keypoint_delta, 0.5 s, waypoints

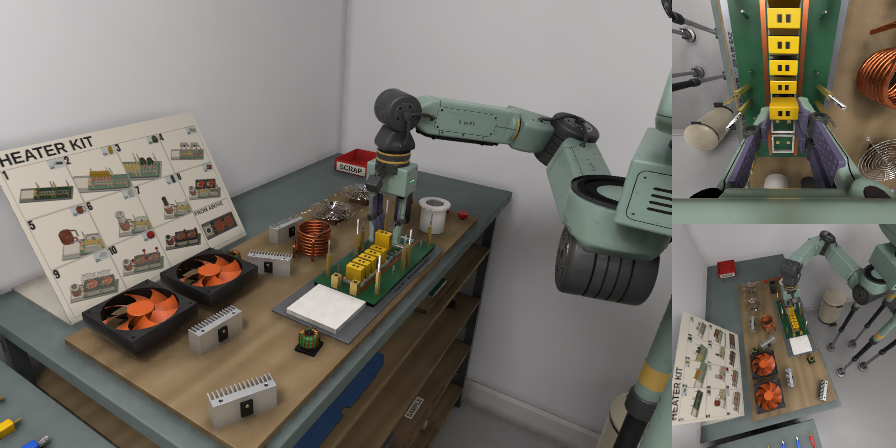R 118 430 885, 0 100 0, -84 0 54, 30. Base. Camera 514, 2 42 91, 100 -4 0

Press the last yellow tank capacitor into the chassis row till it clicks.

R500510499492500505509500495 B500500500
